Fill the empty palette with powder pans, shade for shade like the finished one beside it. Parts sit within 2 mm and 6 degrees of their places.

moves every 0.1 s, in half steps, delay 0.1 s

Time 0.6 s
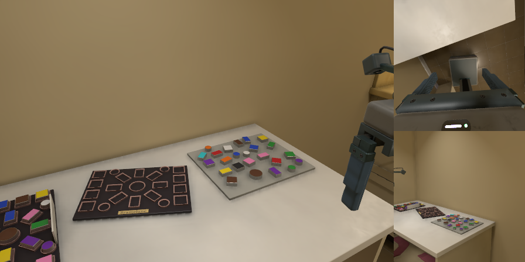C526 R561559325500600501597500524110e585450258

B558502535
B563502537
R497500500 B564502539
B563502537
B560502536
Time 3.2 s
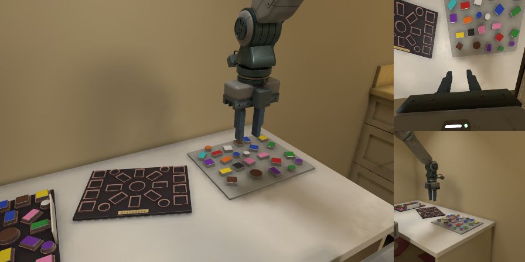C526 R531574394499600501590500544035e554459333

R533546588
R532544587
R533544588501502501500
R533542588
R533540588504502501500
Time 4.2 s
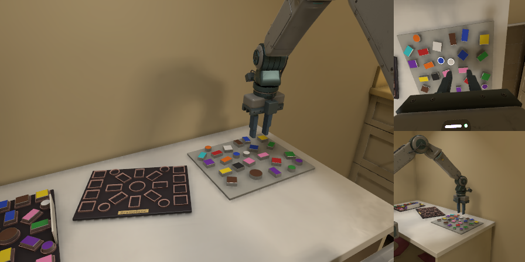C526 R549597441498600504591500542035e559489369

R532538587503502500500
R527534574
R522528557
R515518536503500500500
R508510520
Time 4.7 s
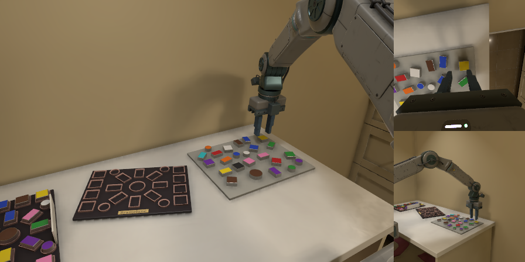C526 R556606460498600505591500541035e563507380

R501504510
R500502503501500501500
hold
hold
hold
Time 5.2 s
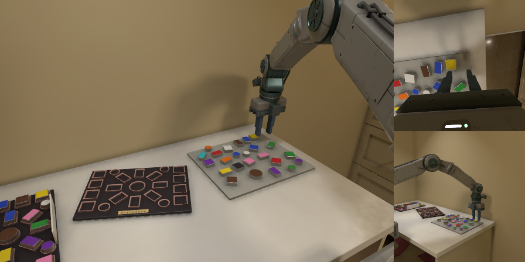C526 R557607462497600506591500542035e563508380

hold
hold
R500474500
R500450500
R500428500
R500426500
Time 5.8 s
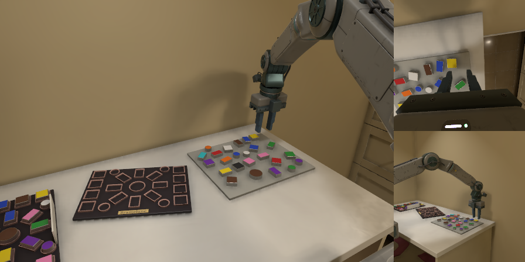C526 R557600462497600506591500541035e563503378

R499438501
R500460500
R500480500
R500492500
hold
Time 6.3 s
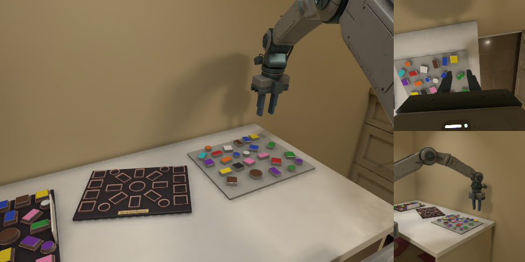C526 R557588462497600506591500541035e563499376

hold
hold
R500504500500512500500
R499510501500522500500
R496516501499530499500
R496518501499536499500
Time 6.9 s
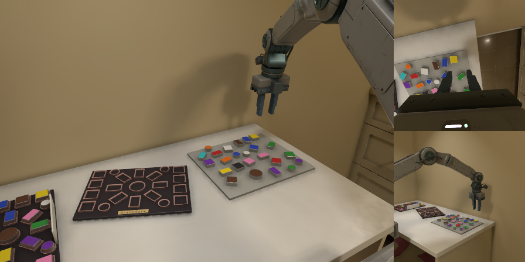C526 R556589462497600507595500532035e562500376

R496520501500538500500
R494520503500538500500
R494520503500538500500
R494520503500536500500
R494518503500536500500
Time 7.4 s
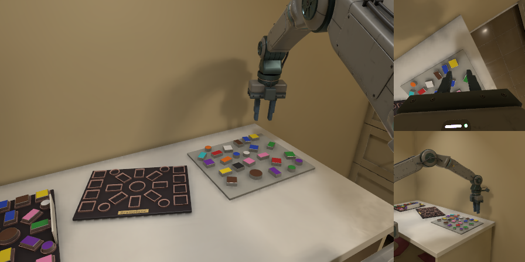C526 R555594463500600507600500497035e557503377

R497518503500538500500
R494518503500538500500
R494518503499536499500
R494520503499536499500
R496520501500538500500
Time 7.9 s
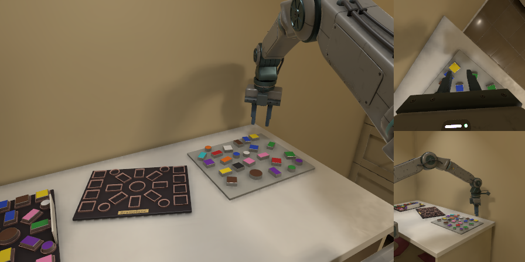C526 R554599463503600506593500464035e553507379

R496516501500538500500
R493516501500536500500
R494516503500536500500
R494516503500538500500
R496516501499538499500
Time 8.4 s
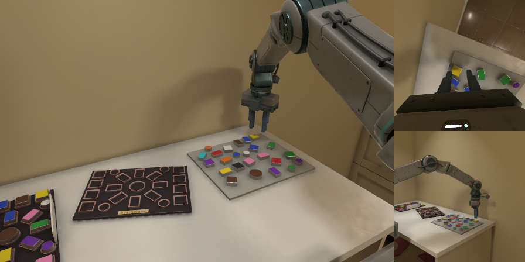C526 R552604464504600505575500434035e550512380

R494516503500536500500
R493514501500536500500
R496512501500536500500
R496508501500534500500
R497506500500530500500
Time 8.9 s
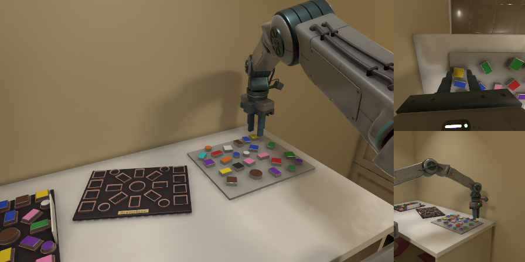C526 R551608464506600504549500413035e547517381

R497504500500520500500
R499502501500510500500
R499500501500504500500
R500500500
hold
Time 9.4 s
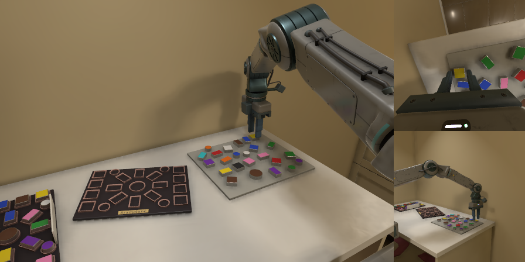C526 R550608465506600503537500407035e546518381

hold
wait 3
R500506500
R500514500
R500516500
R500514500
